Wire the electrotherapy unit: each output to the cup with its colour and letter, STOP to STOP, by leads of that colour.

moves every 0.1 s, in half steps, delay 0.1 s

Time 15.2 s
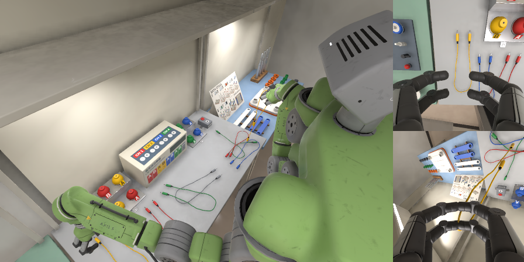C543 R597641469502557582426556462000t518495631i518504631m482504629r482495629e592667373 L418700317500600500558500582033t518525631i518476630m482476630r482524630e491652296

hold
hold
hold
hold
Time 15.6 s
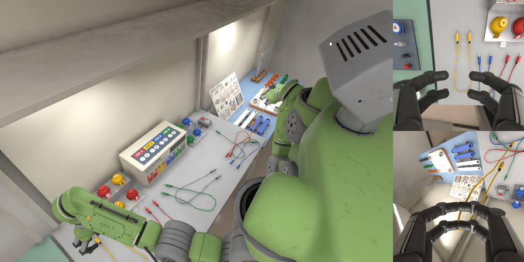C543 R597641469502557582426556462000t518495631i518504631m482504629r482495629e592667373 L418700317500600500558500582033t518525631i518476630m482476630r482524630e491652296

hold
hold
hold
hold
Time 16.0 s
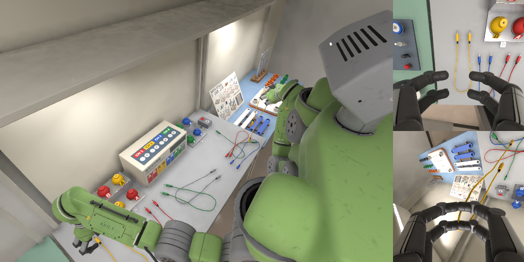C543 R597641469502557582426556462000t518495631i518504631m482504629r482495629e592667373 L418700317500600500558500582033t518525631i518476630m482476630r482524630e491652296

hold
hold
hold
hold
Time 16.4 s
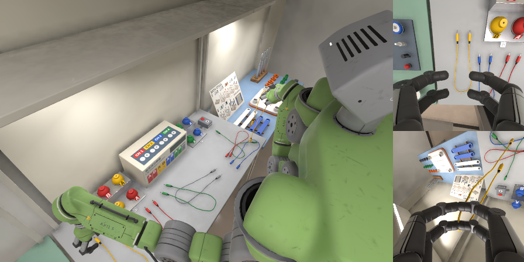C543 R597641469502557582426556462000t518495631i518504631m482504629r482495629e592667373 L418700317500600500558500582033t518525631i518476630m482476630r482524630e491652296

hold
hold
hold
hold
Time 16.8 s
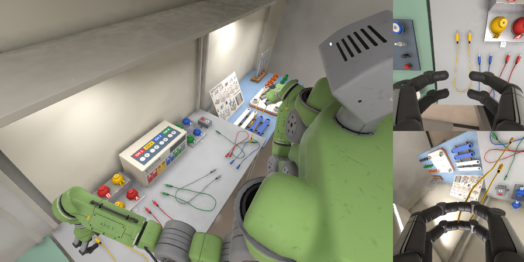C543 R597641469502557582426556462000t518495631i518504631m482504629r482495629e592667373 L418700317500600500558500582033t518525631i518476630m482476630r482524630e491652296

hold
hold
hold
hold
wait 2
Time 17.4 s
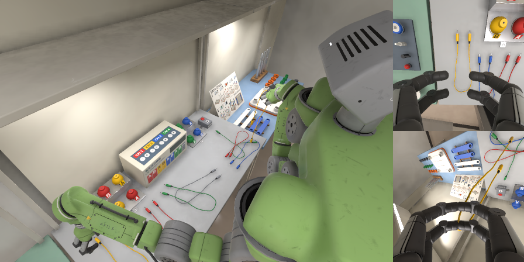C543 R597641469502557582426556462000t518495631i518504631m482504629r482495629e592667373 L418700317500600500558500582033t518525631i518476630m482476630r482524630e491652296

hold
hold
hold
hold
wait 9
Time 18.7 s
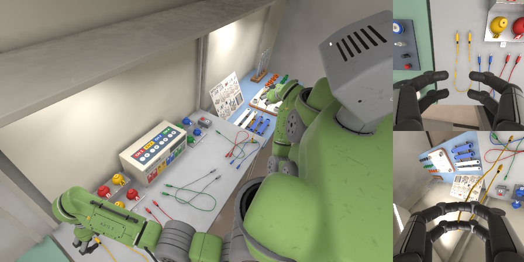C543 R597641469502557582426556462000t518495631i518504631m482504629r482495629e592667373 L418700317500600500558500582033t518525631i518476630m482476630r482524630e491652296

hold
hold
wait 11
R486500498498498502500
R469502496498496504500
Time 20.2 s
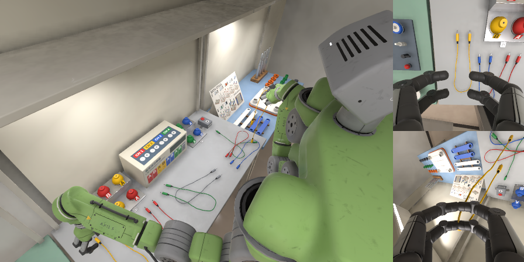C543 R596641469501558582426556462000t518495631i518504631m482504629r482495629e592667373 L418700317500600500558500582033t518525631i518476630m482476630r482524630e491652296

R451502494497494508500
R437502491495490511500
R420504491494486515500
R406504489492484517500
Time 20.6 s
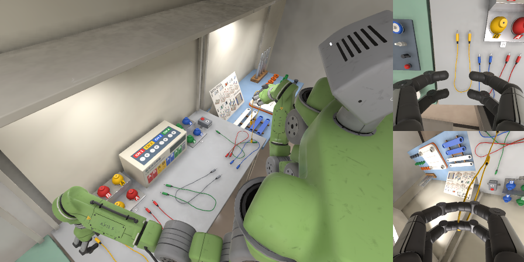C543 R584642468494560580425550456000t518495631i518504631m482504629r482495629e591667373 L418700317500600500558500582033t518525631i518476630m482476630r482524630e491652296

R400504487492482519500
R396504488490482521500
R396506490490482521500e488498516
R396506488490480519500e486500516
